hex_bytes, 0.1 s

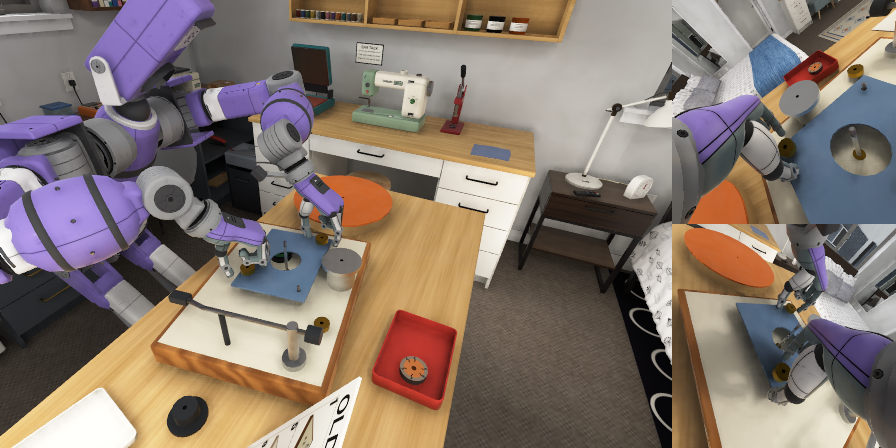R -157 454 511, 0 100 1, 91 0 42, 32, tips 15 14 125, 15 79 126, 6 44 74, -10 40 66. L -16 455 613, 0 100 0, -91 0 42, 32, tips 15 -14 124, 15 -79 125, 6 -43 74, -10 -41 66. Base. Camera 1423, 2 56 83, 100 -3 0

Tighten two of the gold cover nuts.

85F7A6802800800800A9280080080080080080080080080080080080079685F803800800800AA3800800800800800800800800800800800800800800800
